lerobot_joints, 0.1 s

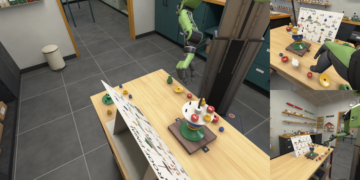R joints -37 29 126 -46 73, 328 -251 893, 27 35 -90, 79 -61 0, 17, tips 15 25 124, 15 69 125, 6 44 74, -10 40 66. Torso joints 824. Camera 975 -286 1403, -68 -28 -67, -31 95 -8
{"j1.pos": -37.4, "j2.pos": 29.3, "j3.pos": 125.6, "j4.pos": -45.5, "j5.pos": 73.4, "grip.pos": 17, "thumb_x.pos": 15.0, "thumb_y.pos": 24.7, "thumb_z.pos": 124.4, "index_x.pos": 14.9, "index_y.pos": 69.1, "index_z.pos": 125.4, "middle_x.pos": 6.5, "middle_y.pos": 43.7, "middle_z.pos": 73.9, "ring_x.pos": -10.1, "ring_y.pos": 40.5, "ring_z.pos": 65.7, "t1.pos": 824.4}

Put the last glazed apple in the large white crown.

{"j1.pos": -41.8, "j2.pos": 31.2, "j3.pos": 116.8, "j4.pos": -30.3, "j5.pos": 75.6, "grip.pos": 17, "thumb_x.pos": 15.0, "thumb_y.pos": 24.8, "thumb_z.pos": 124.6, "index_x.pos": 15.0, "index_y.pos": 69.3, "index_z.pos": 125.6, "middle_x.pos": 6.4, "middle_y.pos": 43.1, "middle_z.pos": 73.6, "ring_x.pos": -10.1, "ring_y.pos": 40.5, "ring_z.pos": 65.8, "t1.pos": 824.4}
